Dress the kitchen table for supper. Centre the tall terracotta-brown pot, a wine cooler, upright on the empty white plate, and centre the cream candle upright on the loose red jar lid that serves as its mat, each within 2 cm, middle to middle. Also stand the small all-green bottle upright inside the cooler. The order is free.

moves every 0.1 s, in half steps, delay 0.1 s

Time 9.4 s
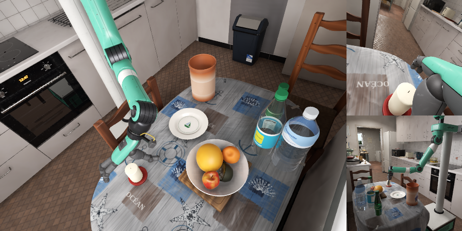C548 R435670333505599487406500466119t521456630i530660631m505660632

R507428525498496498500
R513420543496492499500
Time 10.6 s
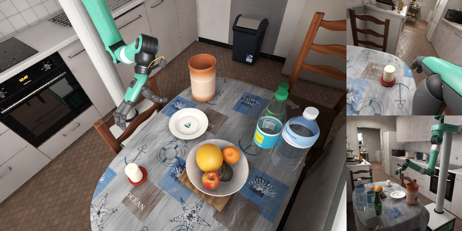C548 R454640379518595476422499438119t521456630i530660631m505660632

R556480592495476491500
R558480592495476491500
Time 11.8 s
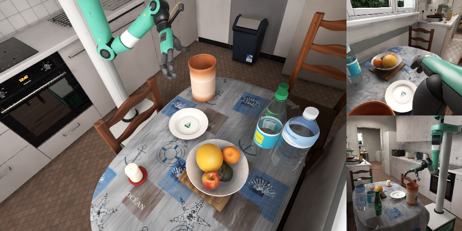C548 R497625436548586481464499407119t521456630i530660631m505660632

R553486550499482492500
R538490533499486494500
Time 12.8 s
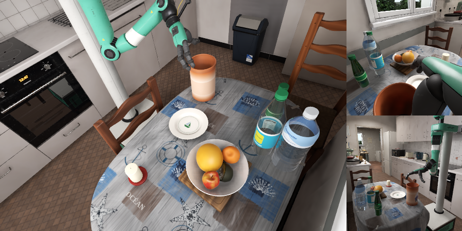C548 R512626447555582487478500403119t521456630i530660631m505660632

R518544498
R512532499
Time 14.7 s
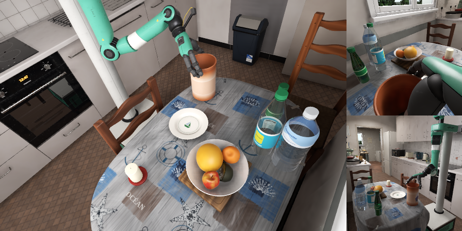C548 R516637447555582487478499403119t521480649i530640647m506628654

Rt500516503i499491503m500488501
Rt500527504i499483505m500484501
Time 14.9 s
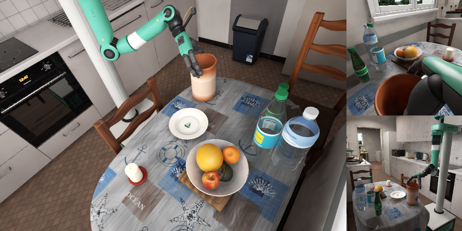C548 R516637447556582487478500403119t522482650i530640647m505631654

Rt500530504i499483504m500484501
Rm501483501
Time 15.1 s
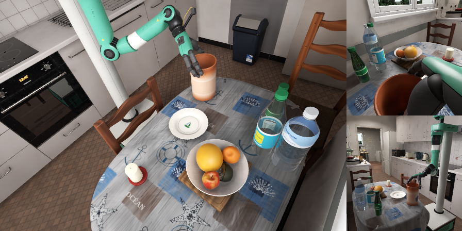C548 R516637447556582487478499403119t522487651i530634649m505629654

hold
hold
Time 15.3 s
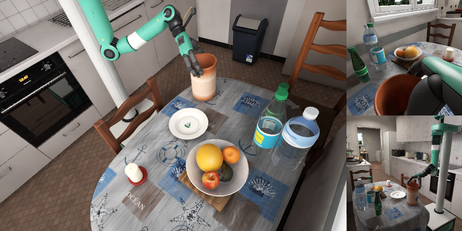C548 R516637447556582487478499403119t522489651i530632649m505628654

hold
R497484494
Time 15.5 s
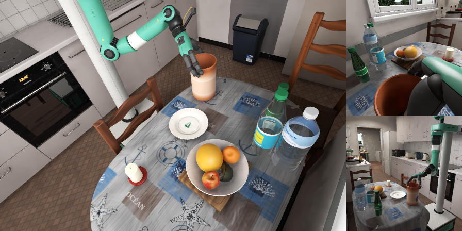C548 R516637447555582487478500403119t522489651i530632649m506628654

R495468489500502500500
R491452475500506498500
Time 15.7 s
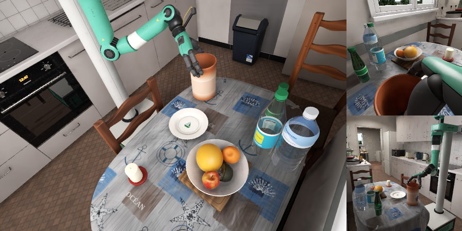C548 R516636447555583487478500403119t521489651i529632649m505628654

R481442460500510498500
R472448441500516498500
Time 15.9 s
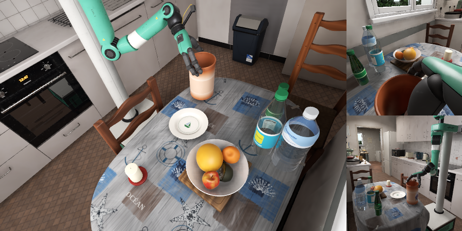C548 R515632444555582486476500403119t520489651i529632649m505628654

R465462428500520500500
R461476416498522500500
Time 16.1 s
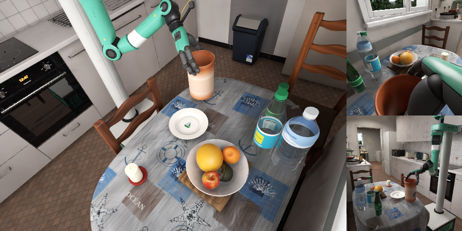C548 R512627438555582484470501404119t520489651i529633649m505628654

R459482410498522500500
R458488408498524500500
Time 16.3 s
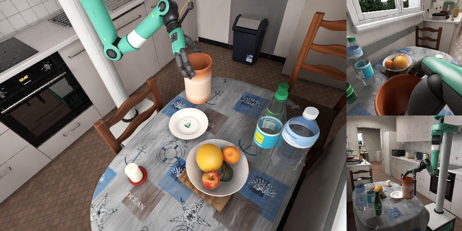C548 R507624428553582479463501407119t520489651i529633649m505629654

R457494411498524500500
R459498416498522500500
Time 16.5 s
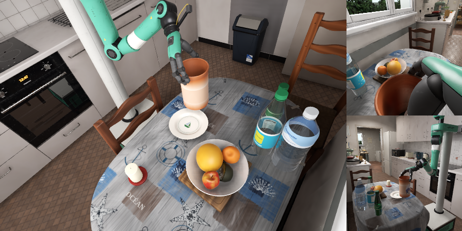C548 R503624418551582475455501411119t520490651i529634649m505629654

R464498424498520500500
R472502437498518500500
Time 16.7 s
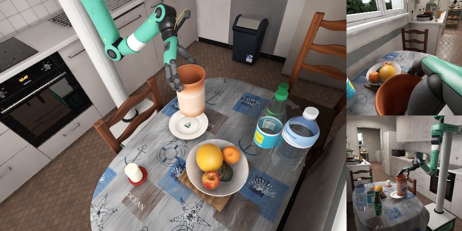C548 R498624408549582471448501415119t520491651i529634649m505630654

R478506450498514500500t502521502i500485504m501479501
R484510466498510500500
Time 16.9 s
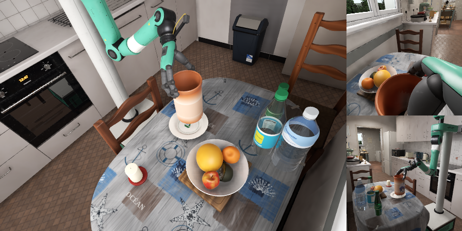C548 R495625401547582468442501418119t521492652i529636648m505631654

R489512479498506500500
R495506491498504500500t499518502i500482506
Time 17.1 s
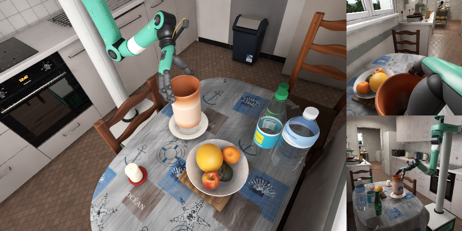C548 R493627396546582466439501420119t522493652i530637648m504633653

hold
hold
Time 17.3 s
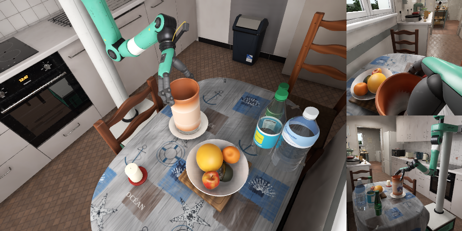C548 R492628395545582465438500421119t522493652i530639647m504633653

hold
hold
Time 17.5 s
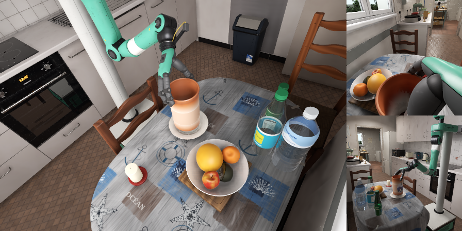C548 R492628395545582465438500422119t522492652i530639648m504633653

hold
R501512506496500499500
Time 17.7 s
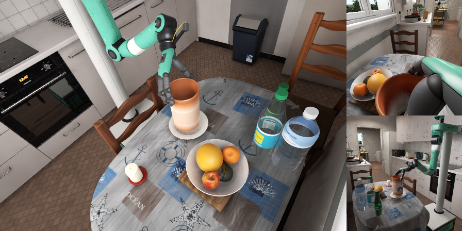C548 R492628395545582465438500422119t521493652i530638648m504633653

R501528512494500497500t499518502i499480506m503476502
R500530512494500497500
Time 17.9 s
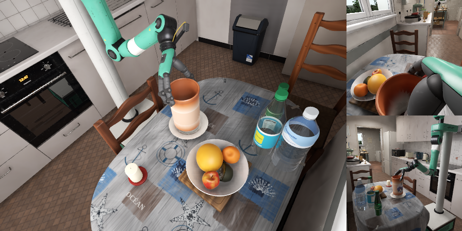C548 R493630395545581464438500422119t521493652i530638648m504633653

R499520508
R499506504498500498500
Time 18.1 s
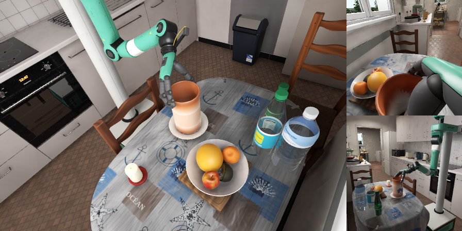C548 R493634396546580462438499422119t521492652i530638648m504633654

hold
hold
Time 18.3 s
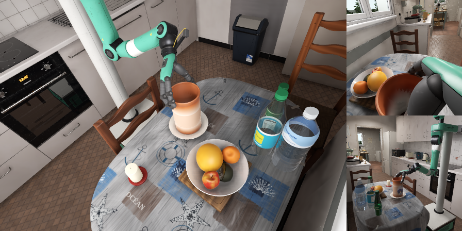C548 R493635397547579461438498422119t521492652i530638648m505633654

hold
R502502500t500509501i499490503m501488501
R502500500t499500500i500500501m500499500
